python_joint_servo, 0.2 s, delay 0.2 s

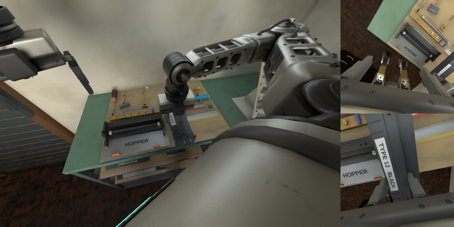R joints 88 66 -96 138 -97 85 -83, 293 -218 142, 0 0 -100, -41 -91 0, 46. L joints 106 21 -82 96 -74 101 -102, 402 38 317, 0 0 -100, 0 -100 0, 110. Torso joints 471. Base. Head -38 51. Camera 100 -46 498, 50 -38 -78, -61 -79 0
right.servo_j([1.532, 1.150, -1.677, 2.416, -1.688, 1.492, -1.452])
right.gripper.move(0.046)
left.servo_j([1.842, 0.361, -1.433, 1.675, -1.289, 1.771, -1.780])
left.gripper.move(0.110)
torso.move(0.471)
base.move(0.000, 0.000, 0.000)
head.move(-0.656, 0.894)

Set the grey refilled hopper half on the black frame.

right.servo_j([1.522, 0.902, -1.658, 2.315, -1.675, 1.504, -1.924])
right.gripper.move(0.035)
left.servo_j([1.841, 0.361, -1.433, 1.677, -1.289, 1.770, -1.780])
